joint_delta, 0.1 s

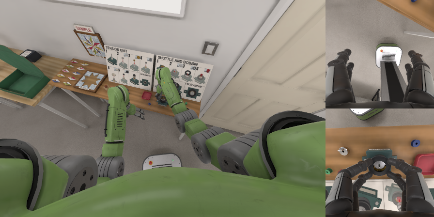R joints -16 24 17 60 136 126 83, 575 -60 915, 0 0 -100, 37 93 0, 33, tips 19 -24 146, 18 26 146, -18 25 146, -18 -26 147. L joints -6 -44 85 65 129 136 -136, 405 166 982, 0 0 -100, 0 -100 0, 126, tips 18 74 147, 18 -74 147, -18 -74 147, -18 74 147. Torso joints 816. Camera 97 -6 1644, 47 -5 -88, -10 -99 0

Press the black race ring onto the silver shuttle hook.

R501509483489516473516485t500512496i500480493m500480494r500520493 L500505499495500500499500
